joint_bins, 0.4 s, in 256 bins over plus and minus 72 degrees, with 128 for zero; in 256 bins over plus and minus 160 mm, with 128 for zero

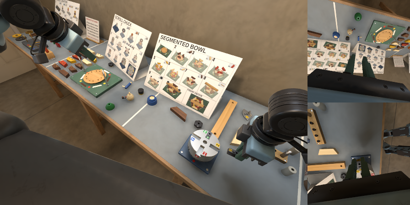R joints 109 46 -102 126 89 -81 2, 361 -177 139, 0 0 -100, -98 22 0, 13. L joints 147 77 -118 121 82 -72 25, 467 380 315, 57 -1 -82, 30 94 19, 21. Torso joints 493. Base. Head 19 48. Camera 121 25 555, 64 21 -74, 32 -95 0

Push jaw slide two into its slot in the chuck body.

126 124 127 127 125 129 141 0 128 128 128 128 128 128 128 50 128 128 128 128 128 128
